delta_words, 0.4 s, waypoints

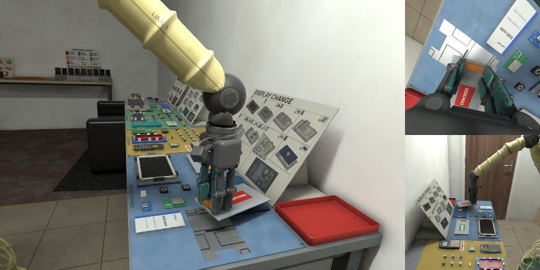R 44 293 487, -1 100 0, -57 -1 82, 39. Base. Camera 354, 2 29 96, 100 -5 0

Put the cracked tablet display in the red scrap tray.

R right 58 up 1 near 31 cw 15 close 9 B500500500
